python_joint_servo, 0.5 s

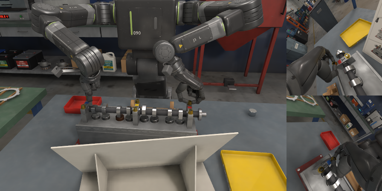R joints 97 25 -112 83 114 -105 -154, 416 -186 163, 0 0 -100, -87 -49 0, 2, tips 18 34 106, 19 57 108, 6 45 63, -10 43 56, -22 42 51. L joints 101 30 -114 108 83 -105 165, 413 205 163, 0 0 -100, -2 -100 0, 3, tips 17 -34 106, 18 -58 108, 7 -45 62, -10 -43 56, -22 -42 51. Torso joints 342. Base. Camera 1079 128 582, -86 -13 -50, -13 99 -2
right.servo_j([1.698, 0.443, -1.955, 1.447, 1.996, -1.838, -2.694])
right.gripper.move(0.002)
right.move_thumb(0.018, 0.034, 0.106)
right.move_index(0.019, 0.057, 0.108)
right.move_middle(0.006, 0.045, 0.063)
right.move_ring(-0.010, 0.043, 0.056)
right.move_little(-0.022, 0.042, 0.051)
left.servo_j([1.758, 0.521, -1.994, 1.877, 1.452, -1.829, 2.875])
left.gripper.move(0.003)
left.move_thumb(0.017, -0.034, 0.106)
left.move_index(0.018, -0.058, 0.108)
left.move_middle(0.007, -0.045, 0.062)
left.move_ring(-0.010, -0.043, 0.056)
left.move_little(-0.022, -0.042, 0.051)
torso.move(0.342)
base.move(0.000, 0.000, 0.000)

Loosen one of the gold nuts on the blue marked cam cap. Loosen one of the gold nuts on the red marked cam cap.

right.servo_j([1.674, 0.594, -1.916, 1.388, 2.265, -1.625, -2.129])
right.gripper.move(0.010)
right.move_thumb(0.017, 0.028, 0.107)
right.move_index(0.017, 0.063, 0.108)
right.move_ring(-0.011, 0.043, 0.055)
left.servo_j([1.870, 0.692, -2.122, 2.185, 1.029, -1.555, 2.289])
left.gripper.move(0.010)
left.move_thumb(0.016, -0.027, 0.107)
left.move_index(0.017, -0.063, 0.108)
left.move_ring(-0.010, -0.044, 0.056)
torso.move(0.339)
